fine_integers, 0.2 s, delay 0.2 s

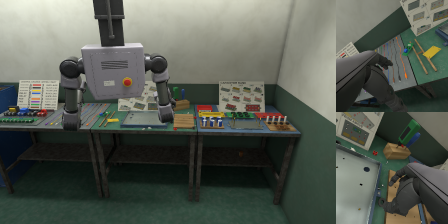R 474 -374 887, -5 2 -100, 82 -57 -6, 25, tips 14 19 124, 23 74 125, 5 44 74, -11 40 66, -27 37 60. L 460 309 1008, 0 0 -100, -100 0 0, 96, tips 15 12 123, 26 -105 124, 5 -106 125, -16 -106 122, -40 -102 103. Base. Camera -1136 -51 1599, 90 -18 -40, -20 -98 -1
47373,-37379,88716,-27425,-14382,544,2539,1447,1873,12423,2296,7441,12525,500,4382,7443,-1129,3997,6621,-2699,3737,5960,45963,30948,100758,22224,-22200,-5,9600,1504,1199,12308,2592,-10545,12443,500,-10622,12529,-1612,-10634,12168,-3973,-10204,10318,0,0,0

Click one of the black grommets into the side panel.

45876,-40160,83712,-28600,-13676,-318,2517,1467,1938,12449,2266,7415,12502,500,4389,7443,-1130,3997,6697,-2705,3760,6010,45970,30947,100758,22236,-22206,-16,9600,1500,1199,12308,2592,-10544,12443,500,-10621,12529,-1612,-10634,12168,-3973,-10203,10318,7,-32,-5
